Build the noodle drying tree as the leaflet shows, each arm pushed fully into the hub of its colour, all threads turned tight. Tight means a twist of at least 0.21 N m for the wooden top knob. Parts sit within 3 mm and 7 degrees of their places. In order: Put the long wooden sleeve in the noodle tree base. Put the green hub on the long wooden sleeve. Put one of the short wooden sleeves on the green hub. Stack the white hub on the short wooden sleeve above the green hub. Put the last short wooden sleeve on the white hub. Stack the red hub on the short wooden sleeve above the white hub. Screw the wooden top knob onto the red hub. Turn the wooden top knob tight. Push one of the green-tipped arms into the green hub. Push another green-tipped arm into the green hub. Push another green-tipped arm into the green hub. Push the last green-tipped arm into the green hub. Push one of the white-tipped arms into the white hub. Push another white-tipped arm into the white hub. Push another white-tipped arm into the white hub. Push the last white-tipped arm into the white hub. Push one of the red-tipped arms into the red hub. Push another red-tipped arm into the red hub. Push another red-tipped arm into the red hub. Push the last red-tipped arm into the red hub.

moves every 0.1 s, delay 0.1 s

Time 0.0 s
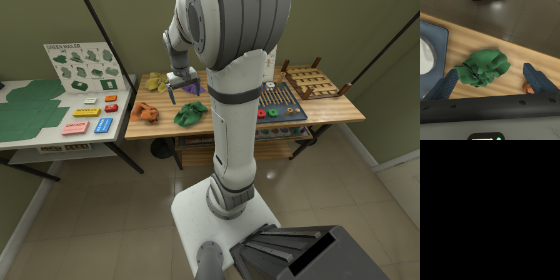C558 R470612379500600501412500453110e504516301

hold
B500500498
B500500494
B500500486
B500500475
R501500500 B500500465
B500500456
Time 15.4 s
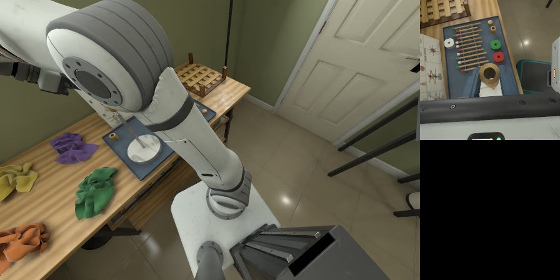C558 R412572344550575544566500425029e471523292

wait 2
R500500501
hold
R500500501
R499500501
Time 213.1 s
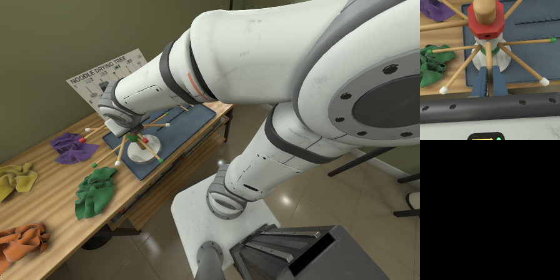C558 R426602328459584536566500575009e526513273

R499500502
R497499504
R496499504500499500500
R496500504
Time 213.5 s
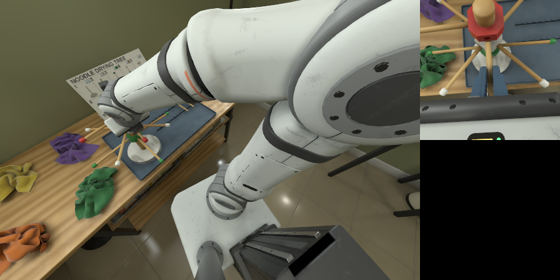C558 R425602329459584536566500575009e526513273

R497500503
R497500503
R497500503
R496500504
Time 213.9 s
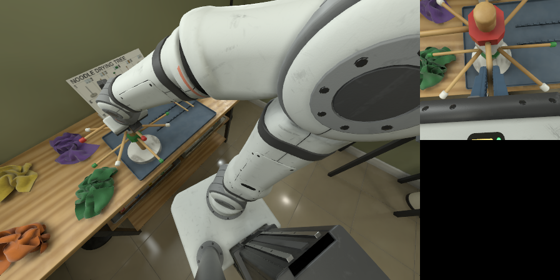C558 R424602331459584535565500576009e524513274

R495500504
R495500504
R496499504
R497499503
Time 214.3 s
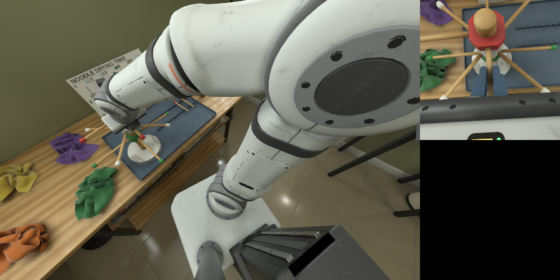C558 R422602332459584535565500576009e522513275

R497500502
R498500502
R498500501
R499500501
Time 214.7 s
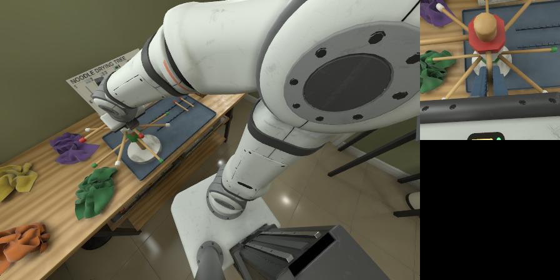C558 R421602333459584535565500576009e520513275

R499500501
hold
hold
R499499501500500500507
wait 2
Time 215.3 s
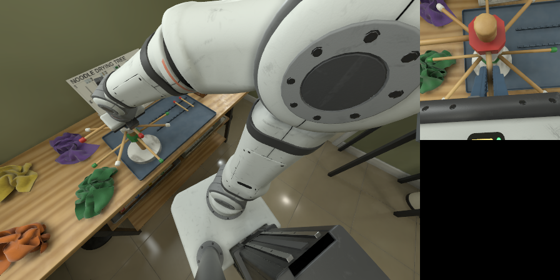C558 R421602333459584535565500576009e520513276

hold
hold
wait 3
R500495500
R500486500
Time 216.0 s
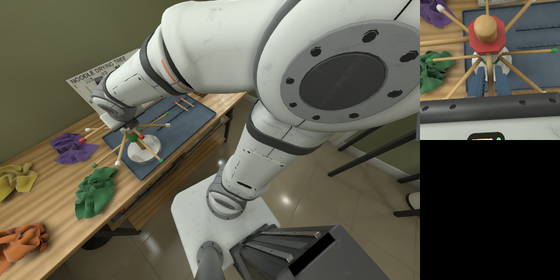C558 R421602334459584535565500576016e520513276

R502481506500505500500
R507483517499514499500
R512489533498525498500
R518493550497536497500
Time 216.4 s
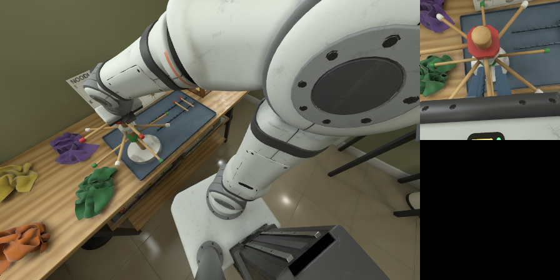C557 R422596336462585538571500570016e521513275

R522498559496544498500
R524503562496547498500
R523510560496548499500
R522517558496548499500
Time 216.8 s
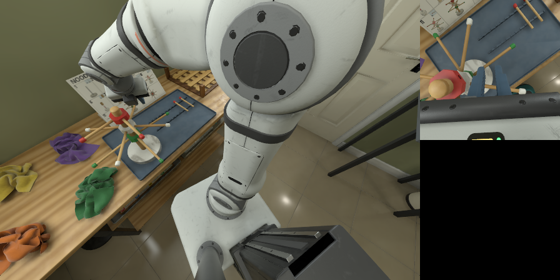C558 R430595358489588546598501521016e509513282

R520526554496549500500
R519533551497548501500
R518539547498548501500
R517544544498548501500
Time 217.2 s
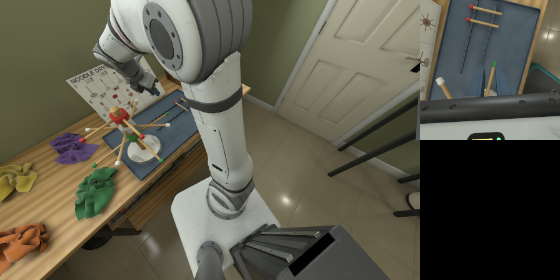C558 R439604380518591538589500455016e492517299

R515547540498548502500
R514548538499548502500
R514547536500547502500
R513547536500547502500
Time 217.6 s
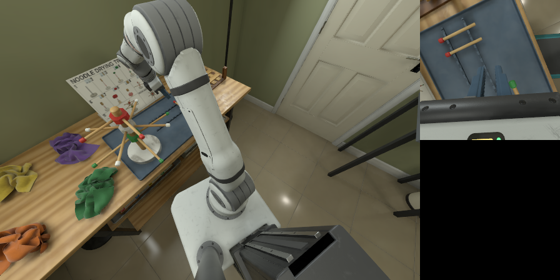C558 R445622397535592516541500409016e478530322

R512546535501547502500
R512545534501547502500
R511542531501544502500
R509538527501539501500
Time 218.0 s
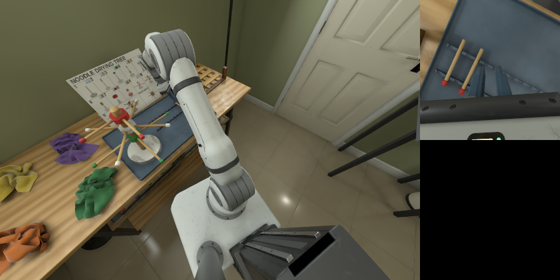C558 R450641411535593492476500403016e474548344

R506532520501529501500
R504526512501518501500
R502517505501509501500
hold
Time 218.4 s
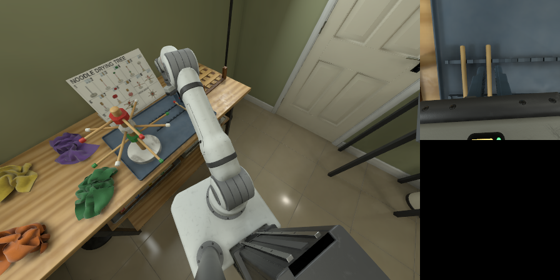C558 R453655420527594479437500422016e475563356

R500501500500501500500
hold
hold
R500508500
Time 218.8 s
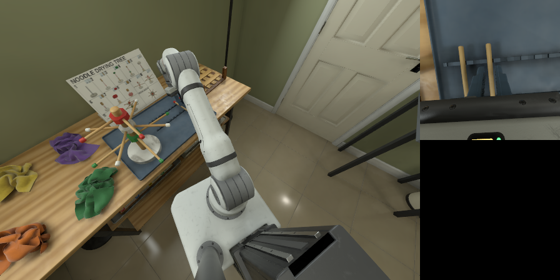C558 R454657421526594478434500425016e476564358

R500516500
R500520500
R500518500
R500511499
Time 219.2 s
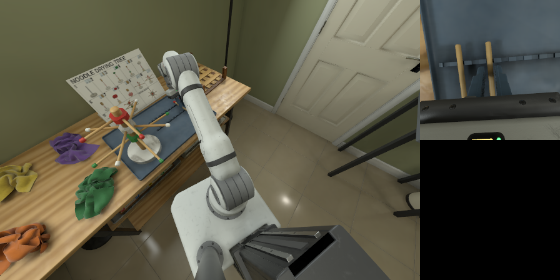C558 R454662421526594478434500424016e475567359

hold
hold
hold
R500500500500500500496
hold
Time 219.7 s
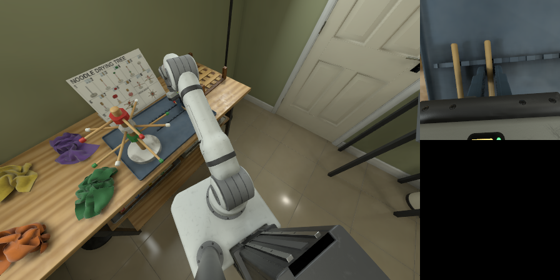C558 R453665421526594478435500424016e475568359

hold
R500499500500500500497
hold
R500500500500499500497
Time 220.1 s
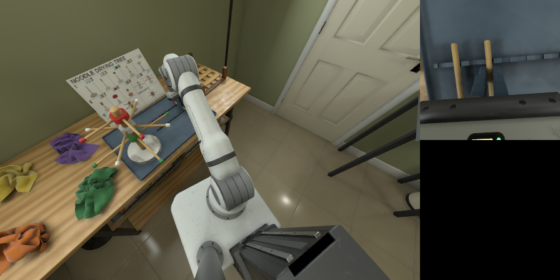C558 R453665421526594478434500424010e475568359

hold
R500500499500500500500
R500492499
R499479499
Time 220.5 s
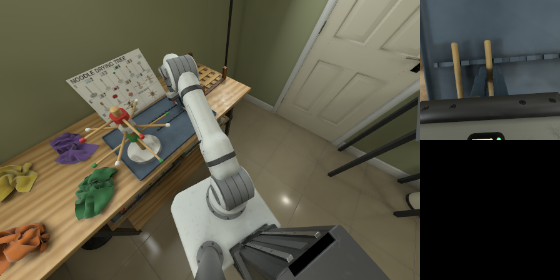C558 R453665421526594478435500424009e475568359

R493464493
R483453483501501500500
R474447475
R468446470500501501500
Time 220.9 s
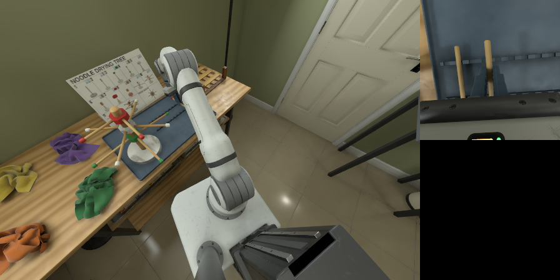C558 R450653417526594478435500424009e474561355

R465448468500501501500
R463450466
R462451466500501500500
R461452467
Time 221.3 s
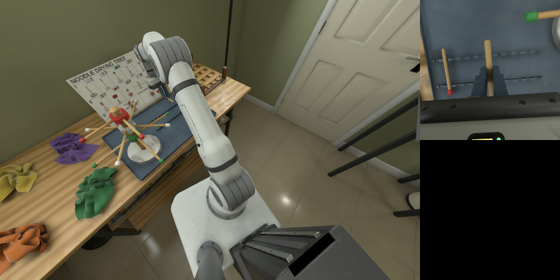C558 R436631405525595479434501425009e471549343

R459456466
R455461463499498500500
R453469459
R453476455499498499500
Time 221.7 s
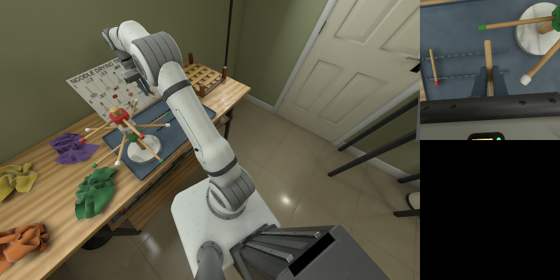C558 R419613391525595479434501425009e465545334

R454482452
R457487451
R463490455
R472492461
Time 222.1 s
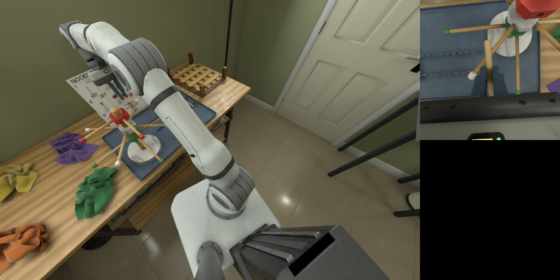C558 R400605372526594479435501424009e457545326

R483495470
R496497479
R503498488
R504499495
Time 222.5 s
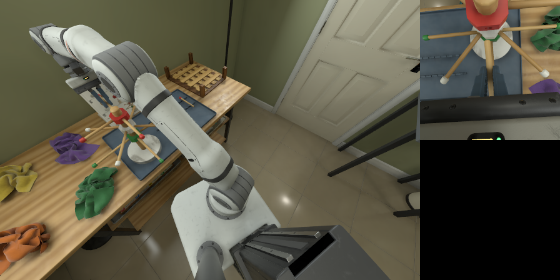C558 R393603359526594479435501424009e454543319

hold
hold
hold
R501499499
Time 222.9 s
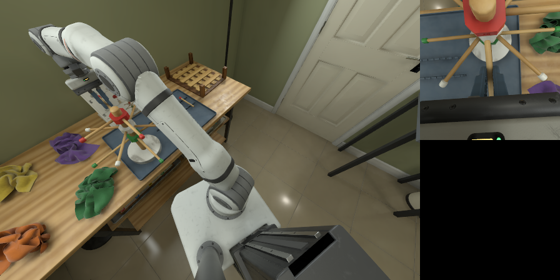C558 R393603357526594478435500424009e455542318

R502499498499501500500
R503499497
R504499497
R504500497
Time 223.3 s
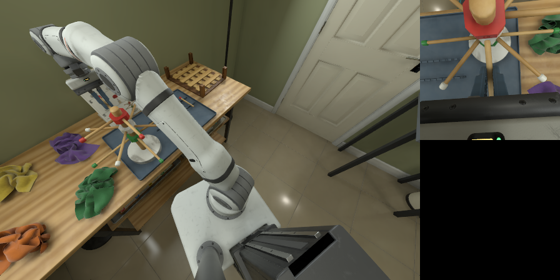C558 R394603357526594477434500425009e455541318

R504500497
R504500497
R504499497
R505499496
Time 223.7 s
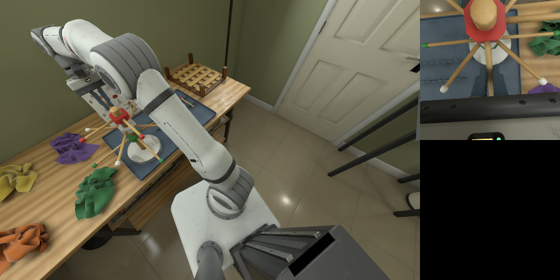C558 R396603355525594477434500425009e457540317

R505500496
R504500496
R504500496
R503499497
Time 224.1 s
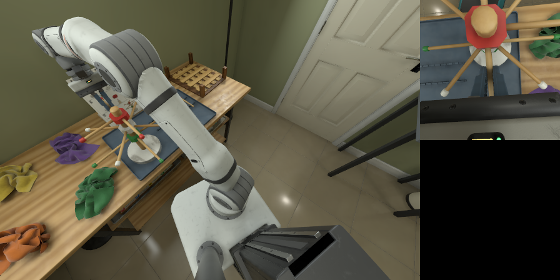C558 R397603354526594477434500425009e459538316

hold
R501500499
R501500499
R502500499
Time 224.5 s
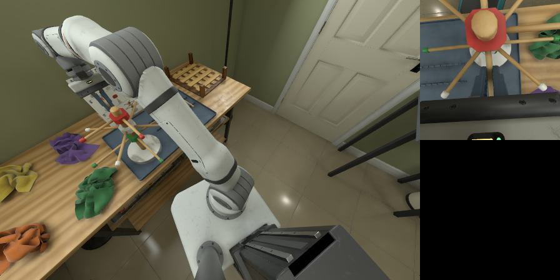C558 R398603353526594477434500425009e460537315

hold
hold
R501499499500500500507
hold
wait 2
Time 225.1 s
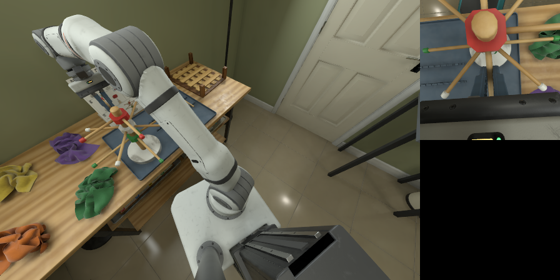C558 R398603353525594478434500425009e460536315

hold
hold
R500498500
R500490500
R501483502
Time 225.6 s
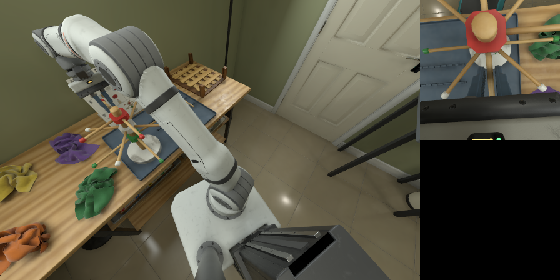C558 R399602353525594477434500425016e460536315

R508484510
R517490521499500499500
R528497537
R537503548498501498500
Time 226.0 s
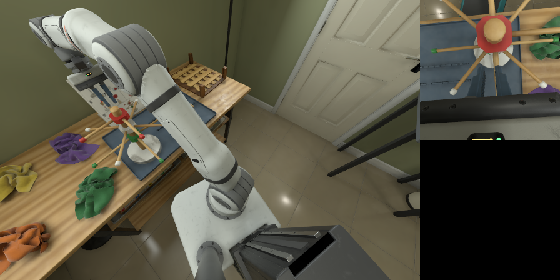C557 R402597357526594477434500425016e462536317

R543509553498501498500
R544515554499500498500
R543524550499500498500
R542532546499499497500
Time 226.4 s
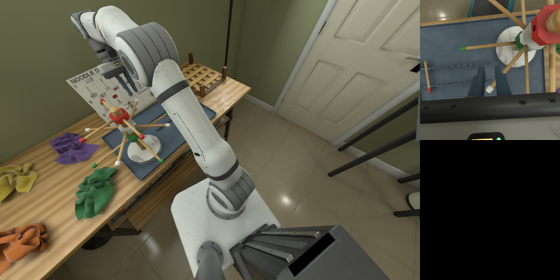C558 R418600377528593475434499425016e467538326

R539542542498499497500
R536548538498499497500
R534552536498499497500
R534551537498499497500
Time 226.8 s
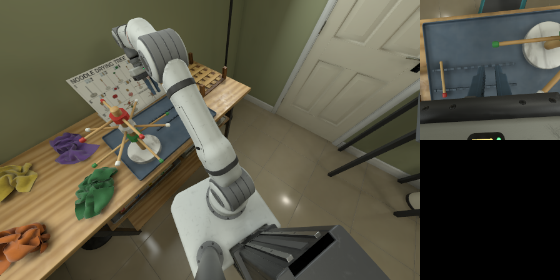C558 R434616395531591472434499425016e470545338

R533548540498499497500
R534545543498500497500
R534543545498500497500
R533542544498500496500
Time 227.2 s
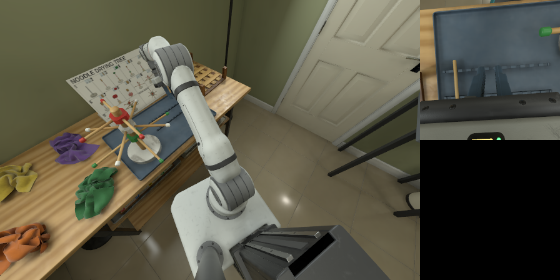C558 R448636411535588469435499424016e472559352

R529537540498500497500
R524532533498500497500
R516525522
R508521511
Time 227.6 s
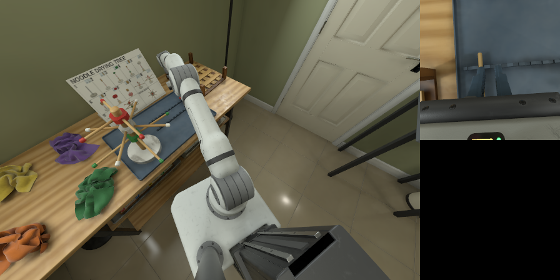C558 R460651427539585466435499424016e475580365

R502511504
R501504501
hold
hold
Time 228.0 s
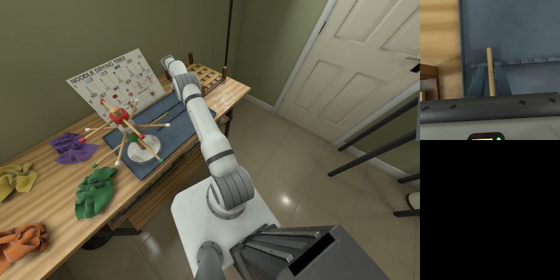C558 R462657431540585466435500424016e475587367

hold
hold
R500508500
R500515500
R500520500
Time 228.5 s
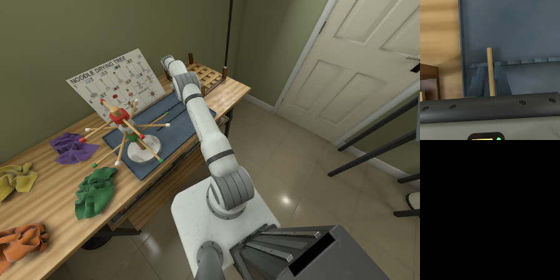C558 R462658431540585466435500424016e475587368

R499517500
R500511499
hold
hold
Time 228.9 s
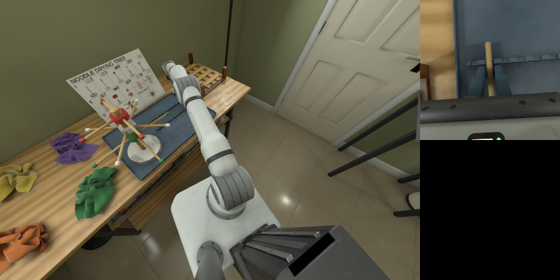C558 R462665430540585466435500424016e475591368

R500499500
R500500500500500500496
hold
R500500500500500500496
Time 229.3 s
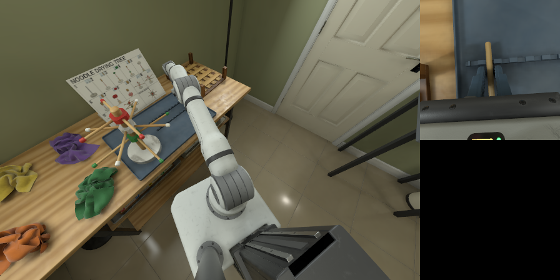C558 R462665430540585466435500424014e475591368

R500499500500500500497
R500499500500500500497
hold
R500498500
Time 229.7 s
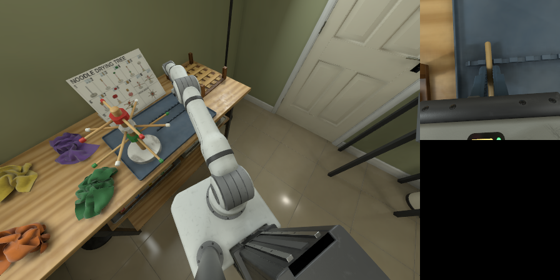C558 R462665431540585466435500424009e475591368

R500490499
R498479496500502500500
R493470486500506500500
R488465474500511500500
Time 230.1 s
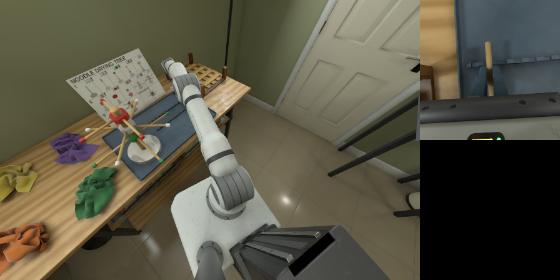C558 R462659429539585465433500426009e475588368

R482459462500517500500
R478454454500521500500
R475453450500525500500
R474454449500528500500
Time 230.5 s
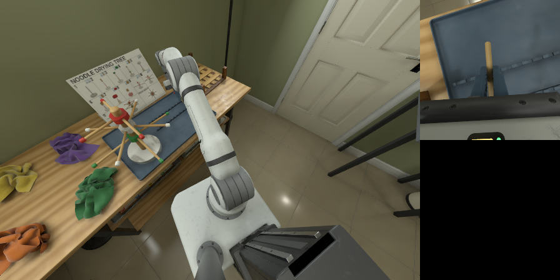C558 R454643414529585457417500444009e475569360

R473456447499534500500
R472457446499539500500
R472459446500543501500
R471460446500544501500
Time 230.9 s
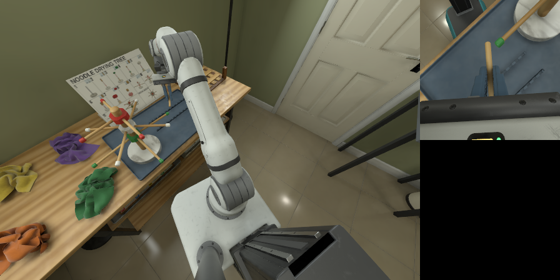C558 R443625392506586449401500489009e479548347

R471460446499543501500
R471461448499540500500
R474464454499534500500
R478470460499527501500
